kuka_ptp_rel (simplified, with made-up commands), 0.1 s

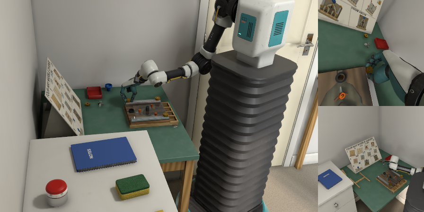R joints 0 16 91 -18 -74 66, 407 -417 61, 0 0 -100, 47 -88 0, 14, tips 9 32 123, 29 59 124, 7 63 125, -10 43 56, -22 42 51. Torso joints 452. Base. Camera 1337 1000 978, -55 -68 -49, -80 60 6

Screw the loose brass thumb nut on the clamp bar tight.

PTP_REL {A1 0.39, A2 -0.28, A3 -0.44, A4 -0.60, A5 -0.73, A6 1.13}
GRIP(0.7)
SET_thumb({thumb_x 1.4, thumb_y -0.2, thumb_z -0.9})
